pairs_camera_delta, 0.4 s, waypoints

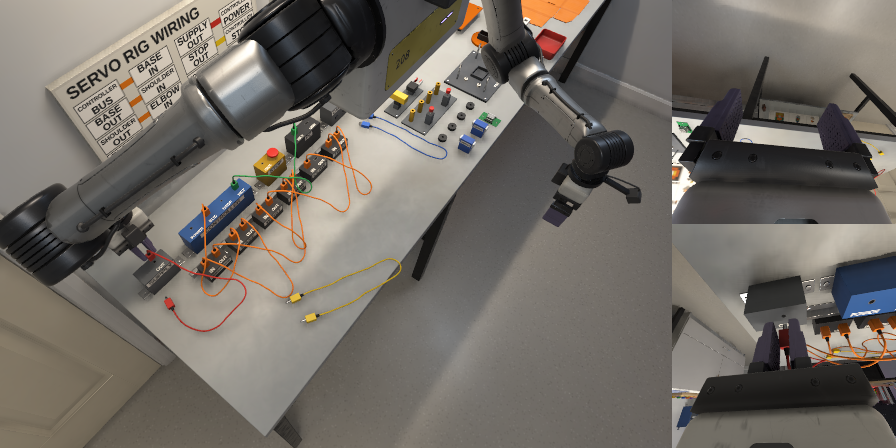R -431 58 984, 21 63 75, 62 -68 40, 15. L 505 -47 978, 0 51 86, -61 68 -40, 94. Base. Camera 1760, 0 -51 -86

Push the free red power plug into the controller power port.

R: position x=-3 y=+6 z=+15 rotation rx=-4.5 ry=+4.6 rz=-2.7 grip=-15 | L: position x=+0 y=+0 z=+0
